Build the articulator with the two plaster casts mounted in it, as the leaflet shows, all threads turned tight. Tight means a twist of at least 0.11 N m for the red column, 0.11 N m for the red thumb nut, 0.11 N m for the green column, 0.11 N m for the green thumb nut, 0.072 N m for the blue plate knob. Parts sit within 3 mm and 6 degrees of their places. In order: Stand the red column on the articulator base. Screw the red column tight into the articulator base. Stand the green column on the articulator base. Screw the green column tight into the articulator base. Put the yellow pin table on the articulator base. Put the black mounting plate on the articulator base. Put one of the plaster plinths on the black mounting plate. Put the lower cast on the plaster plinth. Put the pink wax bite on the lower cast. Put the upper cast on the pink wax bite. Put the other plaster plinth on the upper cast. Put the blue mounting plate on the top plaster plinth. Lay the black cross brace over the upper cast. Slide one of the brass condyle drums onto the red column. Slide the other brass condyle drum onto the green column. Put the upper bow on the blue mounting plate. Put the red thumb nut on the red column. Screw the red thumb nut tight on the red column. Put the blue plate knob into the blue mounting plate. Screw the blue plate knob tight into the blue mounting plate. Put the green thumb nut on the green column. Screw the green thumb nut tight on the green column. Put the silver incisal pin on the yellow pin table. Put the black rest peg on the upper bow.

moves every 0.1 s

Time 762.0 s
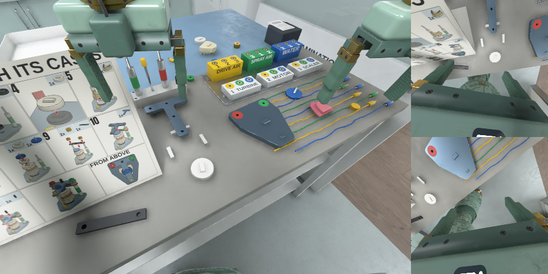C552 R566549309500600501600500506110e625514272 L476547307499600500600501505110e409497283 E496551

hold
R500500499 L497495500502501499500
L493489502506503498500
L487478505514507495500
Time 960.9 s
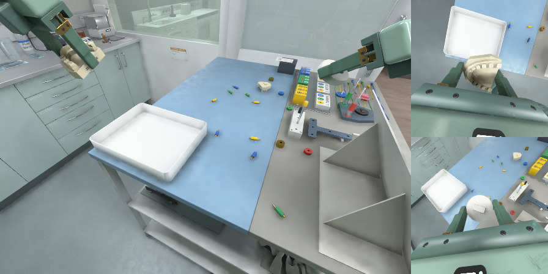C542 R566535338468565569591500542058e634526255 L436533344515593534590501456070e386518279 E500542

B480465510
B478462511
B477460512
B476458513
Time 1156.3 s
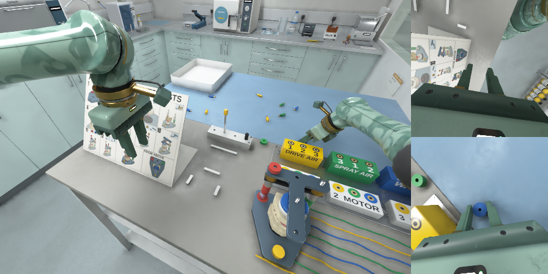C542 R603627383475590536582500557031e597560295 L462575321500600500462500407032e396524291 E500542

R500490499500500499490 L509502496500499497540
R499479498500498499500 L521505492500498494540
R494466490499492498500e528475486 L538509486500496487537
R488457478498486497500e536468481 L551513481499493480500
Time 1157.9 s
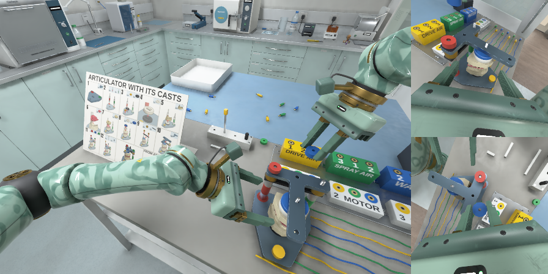C542 R562575318468594488470502595031e627533270 L535594299587550498498500400089e416577294 E500542

R468476449497476506500 L500500500
R469483450498478506500e498492499
R475502458498481506500
R482519471498486505500
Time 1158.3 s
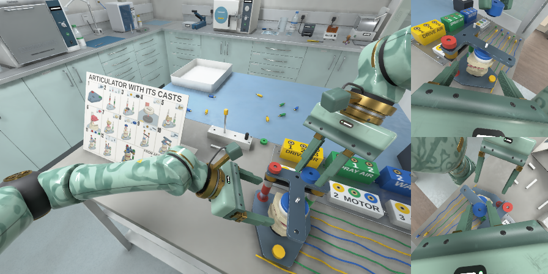C542 R550573299466591476442501582031e627531270 L535594299587550498498500400089e416578294 E500542

R491522486
R497517496500498501500
R499509499
hold
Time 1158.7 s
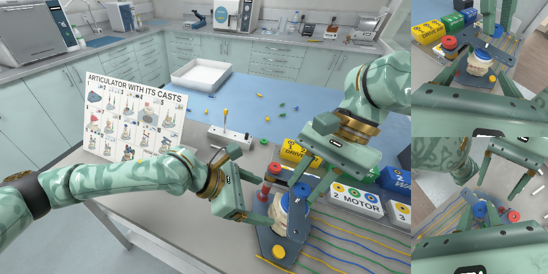C542 R549579296466590474439500579031e627535270 L535594299587550498498500400089e416578294 E500542

hold
hold
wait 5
R503503501
R505508502
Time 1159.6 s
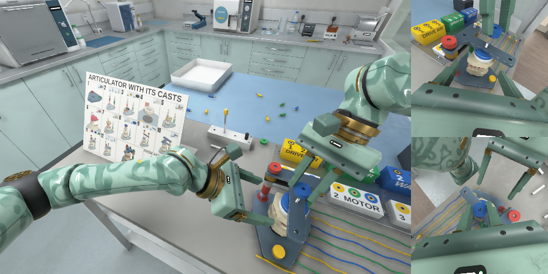C542 R550580297466590474439500579031e627535270 L535594299587550498498500400089e416578294 E500542

R504511502
R503512501
R501509500
R500505500
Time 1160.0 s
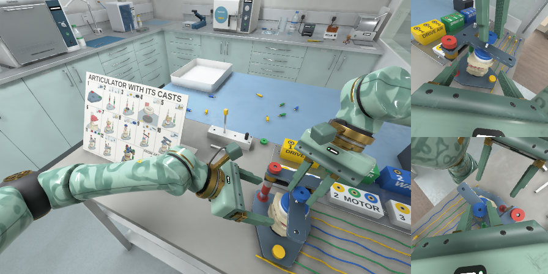C542 R550585297466590474439500579031e628538269 L535594299587550498498500400089e416578294 E500542

R500503500500500500500
hold
R500501499
R500502499
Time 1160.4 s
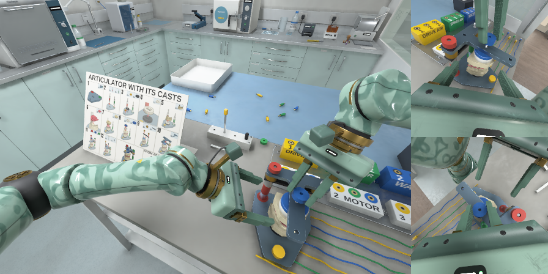C542 R551586297466590474439500579031e628538269 L535594299587550498498500400089e416578294 E500542

R500503499
R500503500
hold
hold
hold
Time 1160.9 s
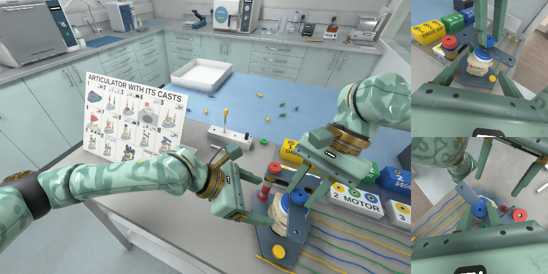C542 R551587298466590474439500579031e628539269 L535594299587550498498500400089e416578294 E500542

L504502499
L510504498500501501500
L516508497500502501500
L520510497
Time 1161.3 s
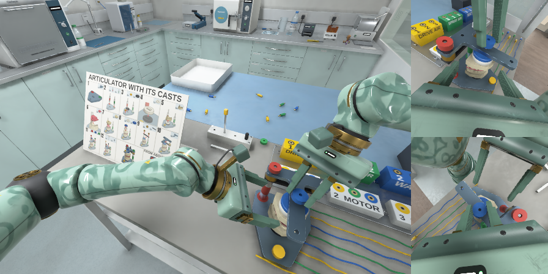C542 R551587298466590474439500579031e628539270 L539597298586550497497500400089e421579295 E500542

L519510498501501500500
L518510499
L517510499
L516510499
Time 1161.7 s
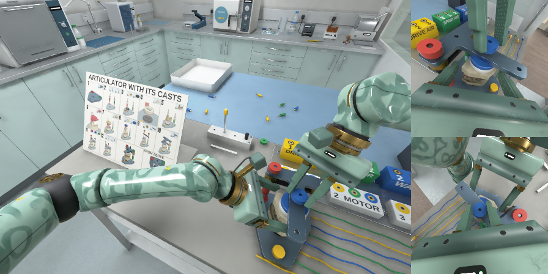C542 R551587298466590474439500579031e628539269 L547601298586550496495500400089e429582295 E500542

L513507499
L508504499
hold
hold
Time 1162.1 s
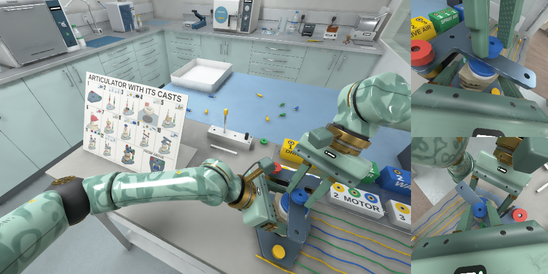C542 R551587298466590474439500579031e628539269 L551604298586550496496500400089e433584294 E500542

hold
L500500500500500500481
hold
L500499499
hold
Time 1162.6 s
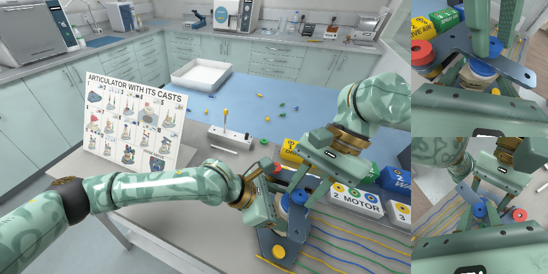C542 R551587298466590474439500579031e628539269 L551604298586551497496500400077e433584294 E500542

L500499499500499500500
L500499499500498500500
L500499500500498500490
hold
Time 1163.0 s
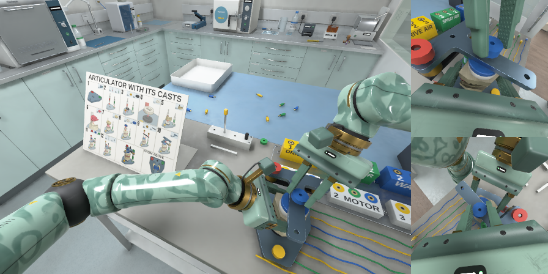C542 R551587297466590474439500579031e628539270 L551604298586551498498500400077e433584294 E500542

hold
hold
hold
R499502500500514500500 L500499499
R499504500500529500500
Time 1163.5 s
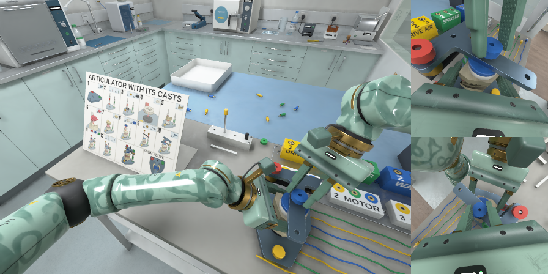C542 R550588298462590479452500587031e629539268 L551604298586551498498500400077e433584294 E500542

R499503500500534500500
R499502501500534500500
R499502501499534500500
R499502501499531500500
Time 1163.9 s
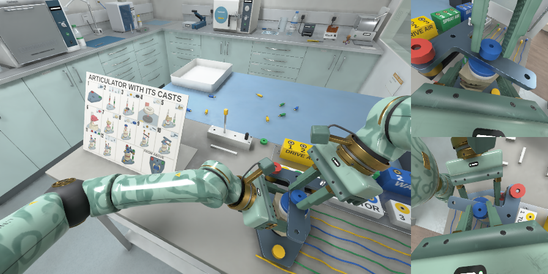C542 R550588298456590501502500600031e634540258 L551604298586551499498501400077e433584294 E500542

R499502501500519500500
hold
hold
R499502500499500499510
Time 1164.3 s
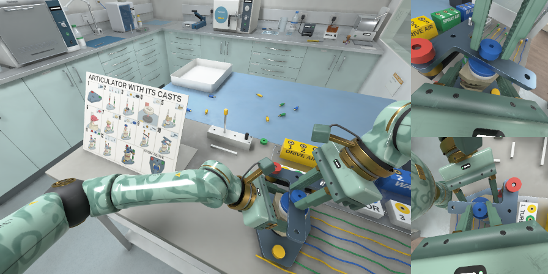C542 R550588299457590506513500599031e635540256 L551604298586551499498500400077e433584294 E500542

hold
R500501499
hold
R500499499501496499500
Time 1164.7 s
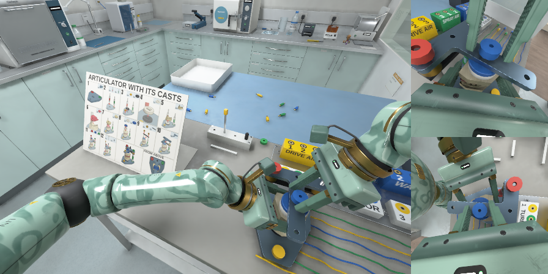C542 R550589299457590505513501599041e634540257 L551604298586551499498500400077e433584294 E500542

R500500499501480492500e491491520
R501501498502463485500
R502500499504456482500
R503500499507455482500
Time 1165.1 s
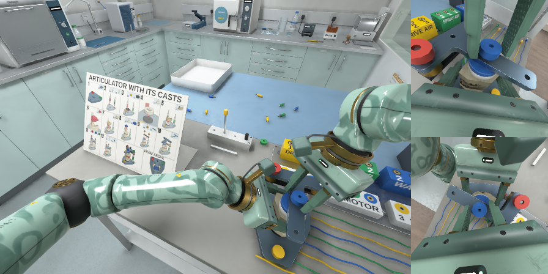C542 R551590298480598492459499591041e628536269 L552604298586551499498500400077e433585293 E500542

R503500500510455483500
R502499501512455486500
R501499501509455493500
R500500499503455498500
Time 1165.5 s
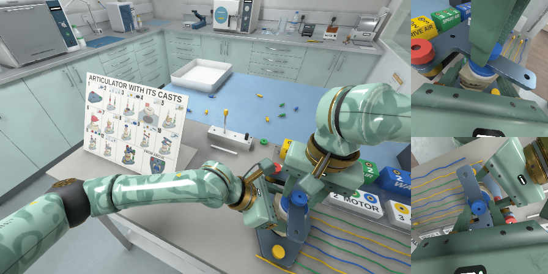C542 R552589299500600500410500544041e622535278 L552604298586551499498500400077e433585294 E500542

R501500499500455500500
R500500500500454501500
R500500500500455501500
R500500499500455501500
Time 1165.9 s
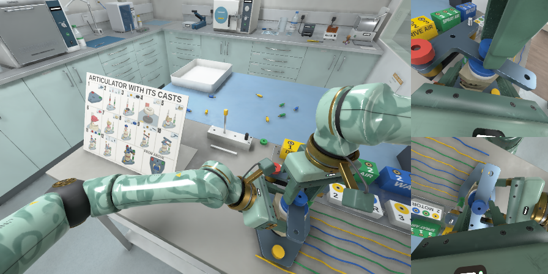C542 R552590299500600499403499476041e621539279 L551604298586551499498500400077e433585294 E500542

R500499499500454501500
R500499499501454501500
R499500500501455500500
R499500499500458500500
